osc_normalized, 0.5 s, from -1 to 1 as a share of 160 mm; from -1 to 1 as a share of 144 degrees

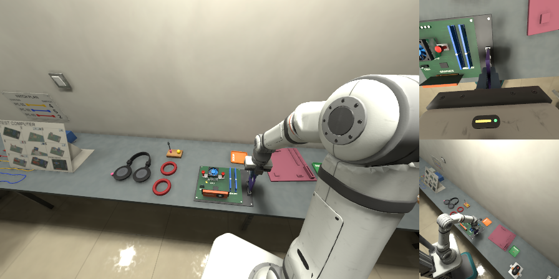R 434 145 139, 1 0 -100, 33 -95 1, 6. Head 24 43. Camera 0 184 735, 67 30 -68, 41 -91 0

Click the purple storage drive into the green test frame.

[-0.008, 0.004, -0.026, 0.000, 0.001, 0.001, 1.00, 0.000, 0.000]
